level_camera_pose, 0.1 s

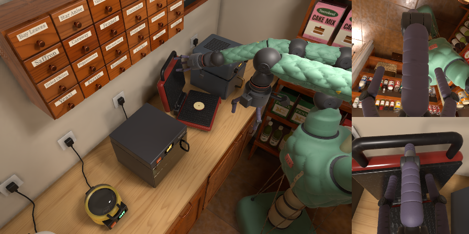R 6 839 1110, -80 43 41, 15 -52 84, 59. L 256 675 578, 0 100 0, -13 0 99, 102. Camera 1204, -1 76 65, 100 1 0
R501710528420543541515448584059 L564669395500600500487500599102

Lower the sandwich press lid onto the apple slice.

R496708530418534545524448582059
